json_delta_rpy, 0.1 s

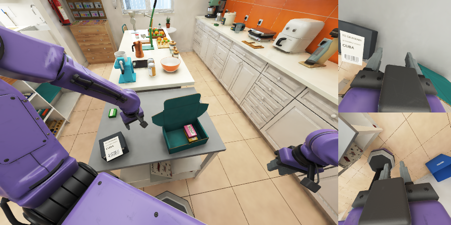R 400 -320 1009, 1 0 -100, 0 -100 0, 29. L 385 334 998, 11 20 -97, 84 -54 -2, 66. Base. Head 22 49. Camera 123 28 1496, 61 25 -75, 37 -93 0

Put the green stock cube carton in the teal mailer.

{"left": {"position": {"x": 7.0, "y": 21.5, "z": 0.1}, "rotation": {"roll": -0.8, "pitch": 0.5, "yaw": -1.9}}}
